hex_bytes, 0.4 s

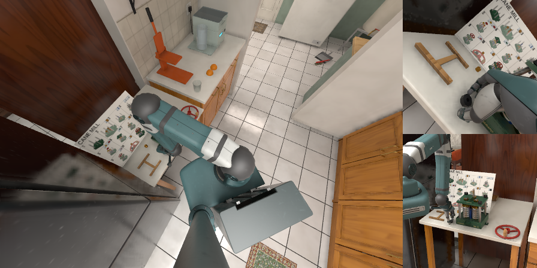R -255 912 294, 1 100 8, -93 -2 38, 24, tips 15 20 124, 15 74 125, 6 43 74. Base. Camera 929, 0 90 44, 100 0 0

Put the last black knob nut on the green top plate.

800800800800800800DA580083C8008027C1801800800800800800800
